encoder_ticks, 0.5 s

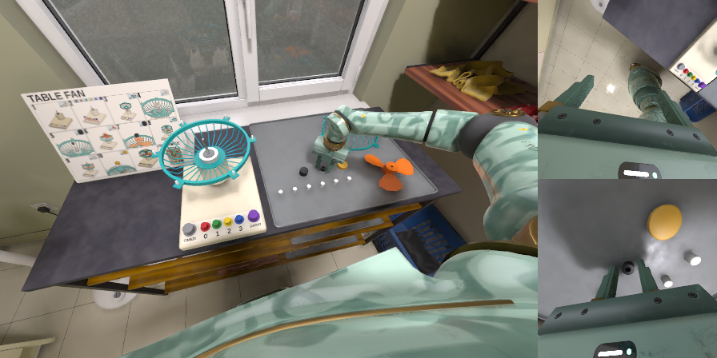R joints 76 57 -92 88 -125 81 59, 491 -358 20, 1 1 -100, -74 -67 -1, 34. L joints 31 126 -8 121 162 -106 70, 305 417 386, 0 -1 -100, 28 -96 0, 110. Torso joints 311. Base. Head -18 55. Camera 145 -23 556, 55 -18 -82, -32 -95 0
2913,2692,1001,3053,621,2975,2717,34,2403,3483,1955,3426,3889,837,2850,110,311,0,0,2048,1839,2671

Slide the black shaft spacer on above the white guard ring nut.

2914,2693,1001,3054,621,2976,2716,0,2403,3483,1955,3426,3889,837,2850,110,311,0,0,2048,1839,2671
